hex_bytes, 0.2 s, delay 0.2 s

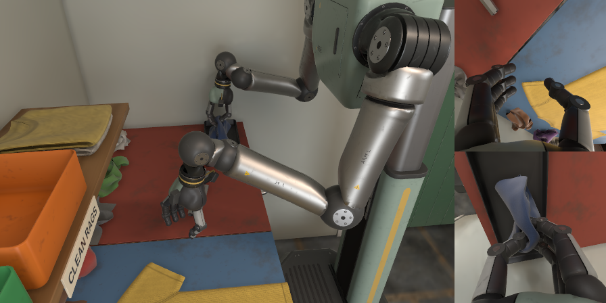R -53 607 1154, -16 99 -1, -98 -16 -7, 0, tips 0 -4 143, 23 0 144, 0 13 148, -23 3 144. L -124 610 610, -21 98 2, 70 17 -70, 48, tips 0 33 145, 23 -32 147, 0 -32 147, -23 -32 147. Base. Camera 1511, -1 54 84, 100 3 0

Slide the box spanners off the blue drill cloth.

800800800800800800FFA80080080080080080080080080080080080080C7C183D7C282D94B9208008158008007F08008007F08008007F37FC800800800
